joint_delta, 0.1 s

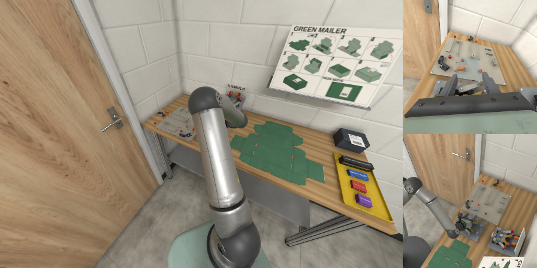R joints -4 44 -48 110 106 81 25, 614 -152 93, 74 50 -45, 66 -68 33, 58. Torso joints 480. Base. Head -21 44. Camera 9 121 627, 67 -26 -69, -36 -93 0

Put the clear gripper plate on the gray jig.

R551495492519434562582490 E501500
